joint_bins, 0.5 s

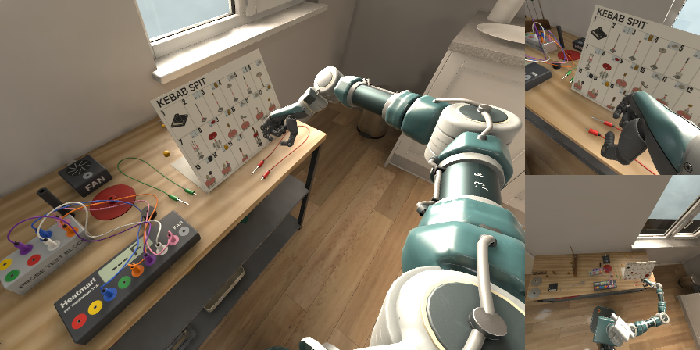R joints 76 67 -86 69 129 -60 -34, 567 -354 115, -21 36 -91, 88 48 -1, 15, tips 18 26 106, 17 68 108, 7 43 74, -10 40 67, -21 39 59. Torso joints 642. Base. Camera 120 -45 600, 56 -33 -76, -51 -86 0

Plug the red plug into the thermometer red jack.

99 116 127 105 152 137 95 40 128 128 128 128 128 128 128 128 128 128 128 128 128 128 128 129 128 128 128
